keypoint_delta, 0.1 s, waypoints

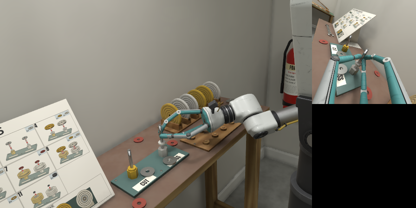R -26 435 770, -98 14 -14, -15 -2 99, 4, tips 0 -15 199, 4 2 199, -6 2 199. Base. Camera 515, -4 39 92, 99 10 0

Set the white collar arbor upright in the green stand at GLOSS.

R500506502500500501501500492t500513495i494490496m505492497
